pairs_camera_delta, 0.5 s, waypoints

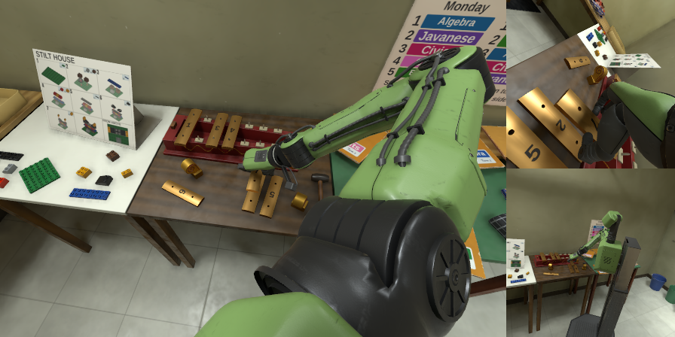R 12 11 735, 5 29 96, -98 -17 10, 20, tips 17 22 108, 18 69 108, 6 45 63, -10 43 56. Base. Head -46 53. Camera 669, 0 -60 -80

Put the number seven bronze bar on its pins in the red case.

position x=-6 y=-102 z=+28 rotation rx=+0.0 ry=-2.7 rz=-2.5 grip=-15 thumb thumb_x=+0 thumb_y=+17 thumb_z=-8 index index_x=+3 index_y=-17 index_z=-9 middle middle_x=+0 middle_y=+0 middle_z=+0 ring ring_x=+0 ring_y=+1 ring_z=-1 | base forward=+0 left=+0 turn_left=+0.0
